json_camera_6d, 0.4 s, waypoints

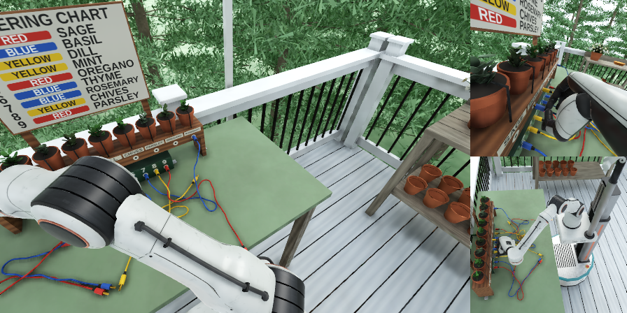R -488 93 758, -9 30 95, 82 -51 24, 0, tips 23 55 155, 26 76 158, 9 62 104, -14 57 93, -30 55 84. Base. Head -33 44. Camera 721, 0 -72 -69
{"arm": {"position": [-0.488, 0.093, 0.758], "rotation": [-0.560, -0.805, 0.196, 0.823, -0.515, 0.239], "gripper": 0.000, "thumb": [0.023, 0.055, 0.155], "index": [0.026, 0.076, 0.158], "middle": [0.009, 0.062, 0.104], "ring": [-0.014, 0.057, 0.093], "little": [-0.030, 0.055, 0.084]}, "base": [0.000, 0.000, 0.000], "head": [-0.571, 0.766]}

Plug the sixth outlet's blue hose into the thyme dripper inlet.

{"arm": {"position": [-0.495, 0.084, 0.765], "rotation": [-0.561, -0.804, 0.194, 0.822, -0.516, 0.240], "gripper": 0.000, "thumb": [0.025, 0.062, 0.152], "index": [0.027, 0.068, 0.154], "middle": [0.009, 0.062, 0.097], "ring": [-0.014, 0.058, 0.086], "little": [-0.030, 0.057, 0.078]}, "base": [0.000, 0.000, 0.000], "head": [-0.571, 0.776]}
